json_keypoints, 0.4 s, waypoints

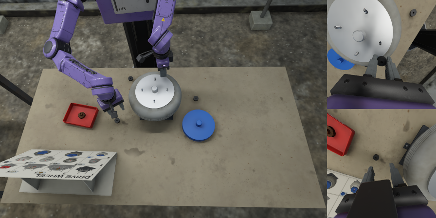R 558 -136 118, 0 0 -100, -45 90 0, 46. L 427 95 194, -1 0 -100, -100 -6 1, 26. Base. Camera 967 68 957, -42 1 -91, 10 99 -3
{"right": {"points": [558.1, -136.6, 237.7, 572.9, -165.9, 117.6, 543.4, -106.7, 117.8]}, "left": {"points": [427.2, 94.7, 314.1, 403.8, 93.5, 194.3, 449.3, 96.4, 194.0]}, "base": [0.0, 0.0, 0.000]}

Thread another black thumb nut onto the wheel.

{"right": {"points": [565.8, -158.8, 167.7, 582.5, -187.7, 47.8, 549.0, -130.7, 47.6]}, "left": {"points": [439.0, 57.6, 318.1, 429.0, 55.0, 198.2, 448.4, 60.1, 198.1]}, "base": [-0.1, 0.0, 0.000]}
